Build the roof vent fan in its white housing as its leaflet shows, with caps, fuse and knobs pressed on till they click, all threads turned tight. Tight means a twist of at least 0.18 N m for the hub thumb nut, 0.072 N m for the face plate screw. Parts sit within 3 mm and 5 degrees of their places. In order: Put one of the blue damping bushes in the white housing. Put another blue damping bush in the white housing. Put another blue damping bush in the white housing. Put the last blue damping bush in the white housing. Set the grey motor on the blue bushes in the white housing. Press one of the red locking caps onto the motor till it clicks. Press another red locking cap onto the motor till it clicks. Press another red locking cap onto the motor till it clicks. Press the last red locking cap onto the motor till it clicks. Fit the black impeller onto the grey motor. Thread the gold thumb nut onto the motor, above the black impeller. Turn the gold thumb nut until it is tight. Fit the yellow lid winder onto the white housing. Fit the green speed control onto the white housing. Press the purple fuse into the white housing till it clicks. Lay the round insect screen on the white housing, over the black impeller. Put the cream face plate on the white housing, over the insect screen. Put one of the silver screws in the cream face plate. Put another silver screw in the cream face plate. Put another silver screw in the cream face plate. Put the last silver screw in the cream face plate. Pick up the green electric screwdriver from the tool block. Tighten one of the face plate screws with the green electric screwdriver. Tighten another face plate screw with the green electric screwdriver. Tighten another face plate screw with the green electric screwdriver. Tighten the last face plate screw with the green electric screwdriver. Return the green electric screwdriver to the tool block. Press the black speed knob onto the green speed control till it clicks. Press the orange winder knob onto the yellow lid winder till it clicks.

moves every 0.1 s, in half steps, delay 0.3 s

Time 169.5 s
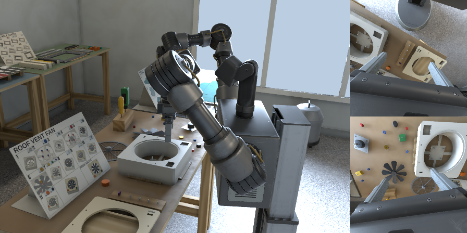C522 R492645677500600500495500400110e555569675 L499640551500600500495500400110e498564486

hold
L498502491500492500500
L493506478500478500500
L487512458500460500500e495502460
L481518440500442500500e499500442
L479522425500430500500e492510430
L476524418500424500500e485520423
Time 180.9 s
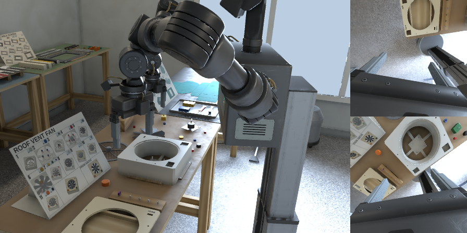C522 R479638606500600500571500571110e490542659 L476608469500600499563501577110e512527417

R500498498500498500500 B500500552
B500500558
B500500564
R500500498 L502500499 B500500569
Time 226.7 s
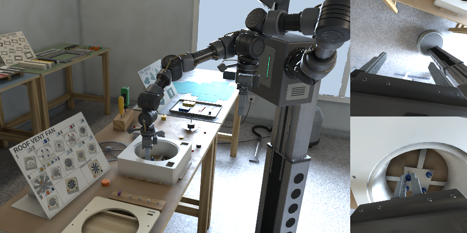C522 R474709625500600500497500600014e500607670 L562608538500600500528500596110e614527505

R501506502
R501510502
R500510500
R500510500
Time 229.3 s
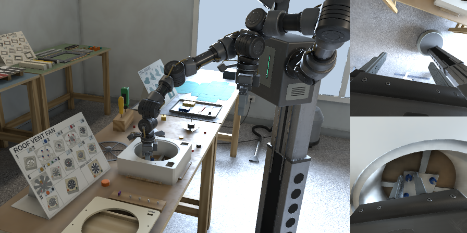C522 R474716625500600500497500600026e503613667 L562608538500600500528500596110e614527505

R534414557500494498500
R542414574500490498500e462436602
R547428587500484498500e471440604
R553444599500480498500
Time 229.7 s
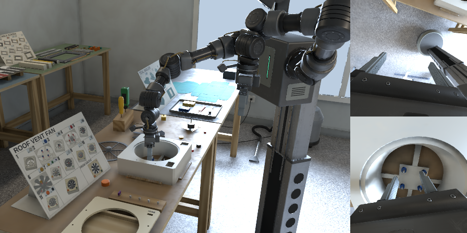C522 R478703631499600500495500600064e495603681 L562608538500600500528500596110e614527505

R553466607500476498500
R550488610500472498500
R549506616500470498500
R548516618500472498500
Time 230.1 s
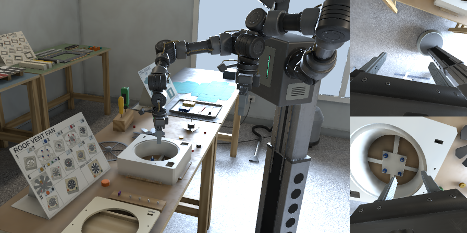C522 R488691650499600500482500598064e491593704 L562608538500600500528500596110e614527505

R548520618500474498500
R545522615500478498500
R545520615500480498500
R545518615500484500500e546498603
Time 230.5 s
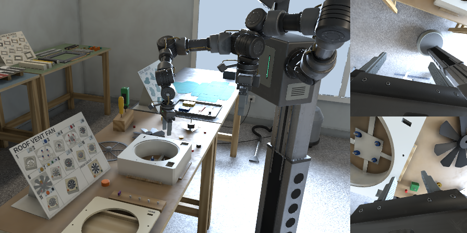C522 R498693674499600500462500593064e495593727 L562608538500600500528500596110e614527505

R545516615500486500500e553494605
R545514615500488500500
R543514613500490498500
R540512608500492500500
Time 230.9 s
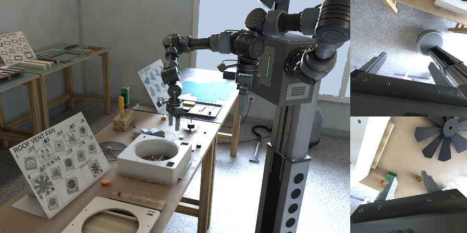C522 R507697698500600500451500587064e504593749 L562608538500600500528500596110e614527505

R534508590500494500500
R526504566500496500500
R516502539
R507502516
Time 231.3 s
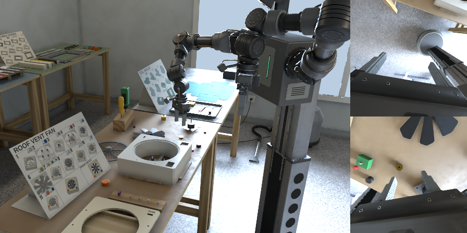C522 R515699720500600500446500584064e519592769 L562608538500600500528500596110e614527505

hold
hold
R500500500
B500500499
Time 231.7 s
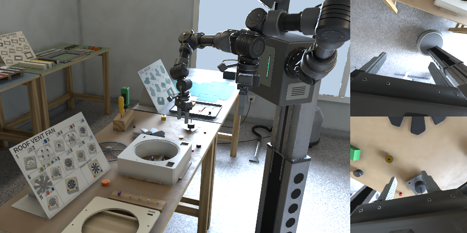C522 R518700725500600500445500583064e524592773 L562608538500600500528500596110e614527505

B501500489
B502500471
R500500502 L498500501 B502500455
L495500505 B503500448
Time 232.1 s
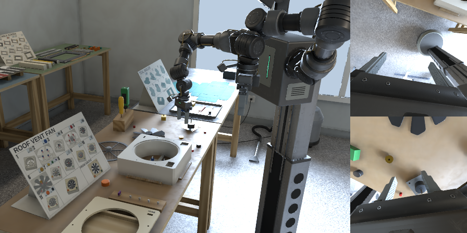C522 R518699726500600500446500584064e525592774 L561608538500600500529500596110e612527505

B503500453
B502500467
B500500486
R501496494 L506500491
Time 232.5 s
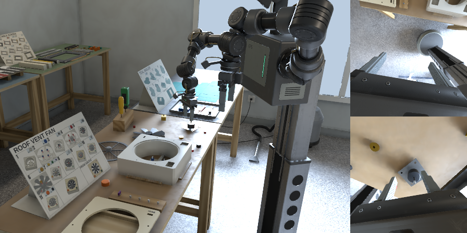C522 R529700740500600500458500591064e543592787 L545608549500600500542500591110e591527508

hold
hold
hold
hold
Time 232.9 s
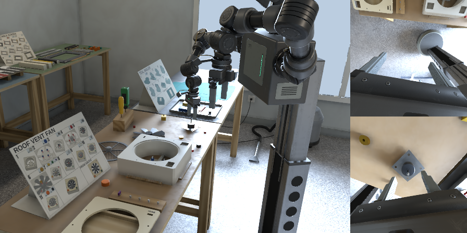C522 R532699742500600500461500592064e546592789 L543608550500600500544500590110e588527509

hold
hold
hold
R500498498500486500500
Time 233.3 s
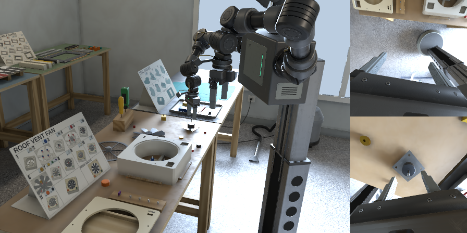C522 R531700742500600500460500592064e546592789 L542608551500600500544500590110e588527509

R500500500500468500500
R500500500500450500500
R500500500500440500500
R500500498500446500500
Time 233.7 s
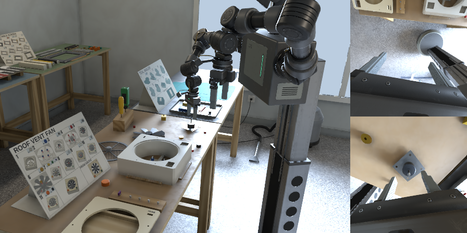C522 R531699742500600500451500587064e546592789 L543608550500600500544500590110e588527509

R500500498500458500500
R500498498500478500500
hold
hold
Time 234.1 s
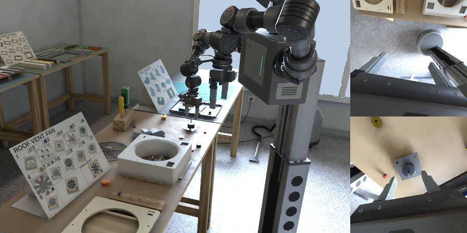C522 R531699742500600500423500563064e546592789 L543608550500600500544500590110e588527509

R500500500500500500500
hold
R500512500
R502532500
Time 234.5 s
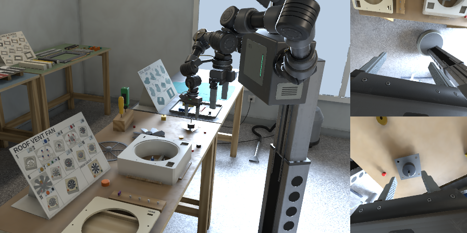C522 R531699742500600500421500561064e546592789 L543608550500600500544500590110e588527509

R502550500
R500558502
R500554502e480524481
R500542502
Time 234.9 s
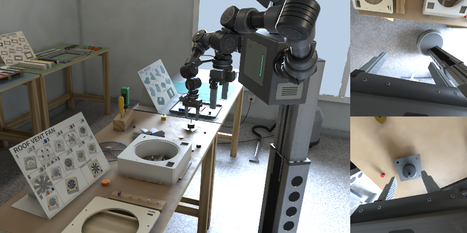C522 R531705742500600500421500561064e544595787 L543608550500600500544500590110e588527509

R498526500
hold
hold
hold
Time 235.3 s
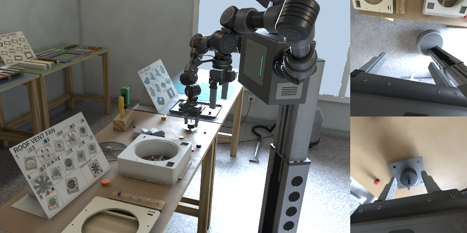C522 R531714742500600500421500561064e541599784 L543608550500600500544500590110e588527509

R502500500500500500460
R500500500500500500460
R500500500500500500460
R500500500500500500460
R502500500500500500460
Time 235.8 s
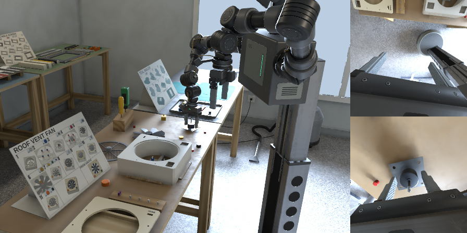C522 R531714742500600500421500561064e541599784 L543608550500600500544500590110e588527509

R502500500500500500490
R500500500500500500490
R500500500500500500490
hold
hold
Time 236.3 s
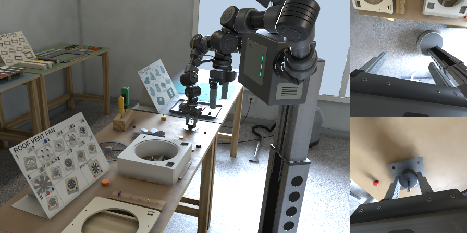C522 R531714742500600500421500561043e541599784 L543608550500600500544500590110e588527509

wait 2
R500478498
R496456491
R486446464
R474446434500498500500
R463452405
R453456386500496500500
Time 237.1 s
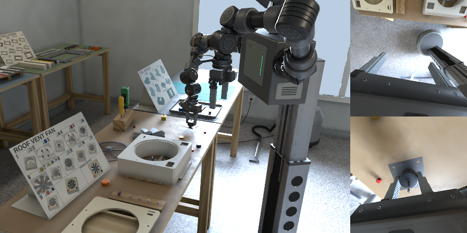C522 R530708739500600500421500561043e541596785 L543608551500600500544500590110e588527509

R451460378e399492398
R450464379502496500500
R453464378
R453466378500496500500
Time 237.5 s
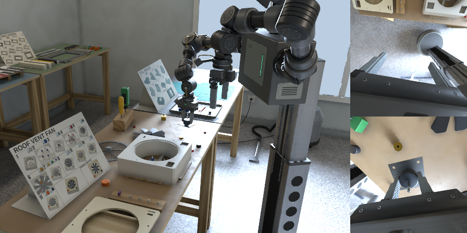C522 R522699718500600500420500559043e524596770 L543608550500600500544500590110e588527509

R452466380
R450468379500496500500
R449466377500496500500e456478381
R449468377500496500500e465478385
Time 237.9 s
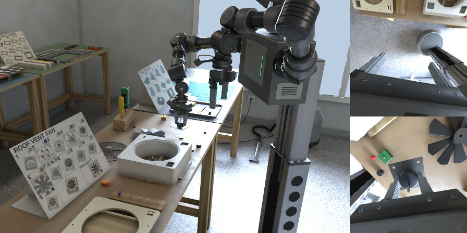C522 R512692693500600500418500557043e508593746 L543608550500600500544500590110e588527509

R450468379500496502500e475478387
R450470379498494501500e482482383
R446476380500490502500e490484383
R446490380500486500500e500494379
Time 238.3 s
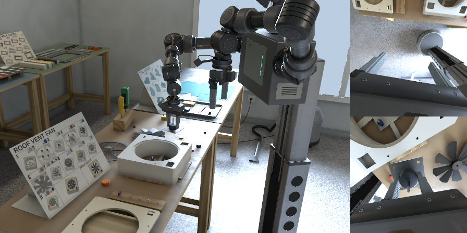C522 R501686668500600501417500555043e501589722 L543608550500600500544500590110e588527509

R449516383500478500500e509512373
R453544393498472501500e519528377
R464574416498476501500
R475590441500484502500
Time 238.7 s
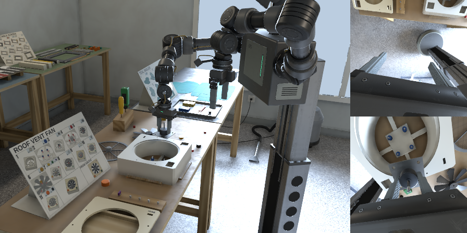C522 R490684643501600501411500546043e500588696 L543608550500600500544500590110e588527509

R488582473500490502500
R494560492499490504500
R497532503
hold
